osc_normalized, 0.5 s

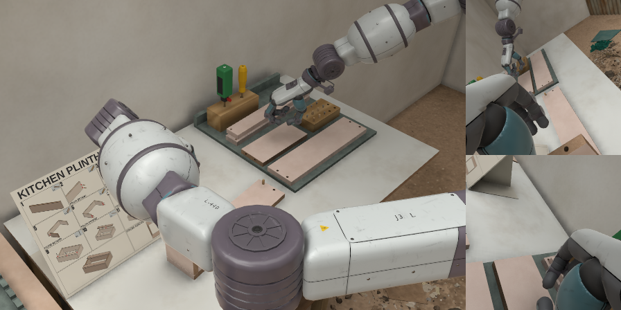R 745 -322 113, 1 1 -100, 88 47 2, 5, tips 24 40 133, 26 77 136, 9 55 93. L 742 252 295, 1 -1 -100, 16 99 -1, 50, tips 21 -23 153, 30 -93 154, 6 -93 154. Base. Camera 189 902 1078, 40 -66 -63, -85 -52 0

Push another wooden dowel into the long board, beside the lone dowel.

[-0.156, -0.695, 0.028, 0.009, -0.088, 0.049, 0.92, 0.000, 0.000, 0.000, 0.000, 0.000, 0.000, 0.000, 0.000, 0.000, 0.000, 0.000, 0.000, 0.000, 0.000, 0.000, 0.16, 0.000, 0.000, 0.000, 0.000, 0.000, 0.000, 0.000, 0.000, 0.000, 0.000, 0.000, 0.000]
